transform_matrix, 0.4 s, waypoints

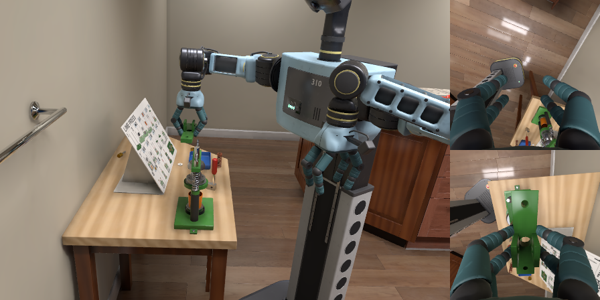R 381 -227 1073, 1 -1 -100, 83 -55 1, 27, tips 18 -21 130, 19 22 130, -19 22 131, -19 -21 130. L 303 278 1115, -1 0 -100, 98 -18 -1, 54, tips 18 35 131, 19 -35 131, -19 -36 131, -19 35 131. Base. Camera 865 711 1455, -51 -77 -39, -85 53 6
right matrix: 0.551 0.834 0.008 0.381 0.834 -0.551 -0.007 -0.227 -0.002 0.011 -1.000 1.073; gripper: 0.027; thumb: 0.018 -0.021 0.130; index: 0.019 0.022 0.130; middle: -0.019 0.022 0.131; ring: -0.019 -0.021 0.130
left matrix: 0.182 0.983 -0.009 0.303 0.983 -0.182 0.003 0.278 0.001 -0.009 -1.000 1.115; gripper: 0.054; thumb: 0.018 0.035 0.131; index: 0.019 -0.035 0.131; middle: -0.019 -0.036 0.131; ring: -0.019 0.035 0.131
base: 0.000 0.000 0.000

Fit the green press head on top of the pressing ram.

right matrix: 0.500 0.866 0.004 0.376 0.866 -0.500 -0.001 -0.223 0.001 0.004 -1.000 1.048; gripper: 0.012; thumb: 0.019 0.005 0.117; index: 0.019 -0.019 0.106; middle: -0.019 -0.019 0.106; ring: -0.019 0.018 0.106
left matrix: 0.182 0.983 -0.009 0.303 0.983 -0.182 0.003 0.278 0.002 -0.009 -1.000 1.115; middle: -0.019 -0.035 0.131
